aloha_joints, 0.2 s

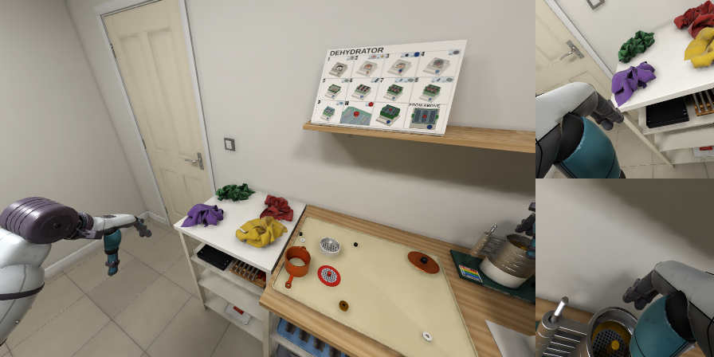R joints 110 66 -116 65 73 -42 42, 790 -747 201, 6 -6 -100, 86 -50 8, 115, tips 21 -10 153, 34 125 155, 9 126 155. L joints -9 46 43 131 53 -91 15, 419 551 211, 0 0 -100, -98 -18 0, 119, tips 21 14 152, 30 -130 154, 6 -130 154. Torso joints 555. Base. Camera 136 22 684, 86 22 -47, 25 -97 0
[-0.162, 0.802, 0.749, 2.291, 0.924, -1.591, 0.256, 1.00, 0.021, 0.014, 0.152, 0.030, -0.130, 0.154, 0.006, -0.130, 0.154, 1.923, 1.154, -2.029, 1.140, 1.273, -0.737, 0.733, 0.96, 0.021, -0.010, 0.153, 0.034, 0.125, 0.155, 0.009, 0.126, 0.155, 0.555, 0.000, 0.000, 0.000]

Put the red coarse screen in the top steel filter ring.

[-0.162, 0.801, 0.753, 2.292, 0.926, -1.591, 0.255, 1.00, 0.021, 0.014, 0.152, 0.030, -0.130, 0.154, 0.006, -0.130, 0.154, 2.013, 1.179, -2.052, 1.237, 1.235, -0.815, 0.779, 0.88, 0.021, -0.003, 0.153, 0.034, 0.121, 0.155, 0.009, 0.119, 0.155, 0.555, 0.000, 0.000, 0.000]
